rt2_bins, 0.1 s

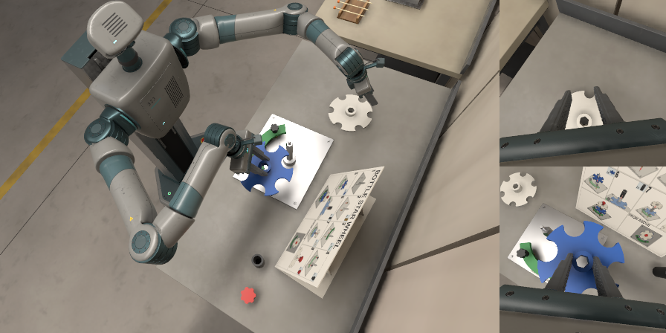R 562 -53 212, 33 23 -91, 35 -93 -11, 43. L 776 432 122, 40 28 -87, 57 -82 1, 49. Base. Camera 834 -398 1204, -29 30 -91, 87 49 -12

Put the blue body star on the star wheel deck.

0 132 145 133 124 125 140 189 128 128 128 128 128 128 157 128 128 128
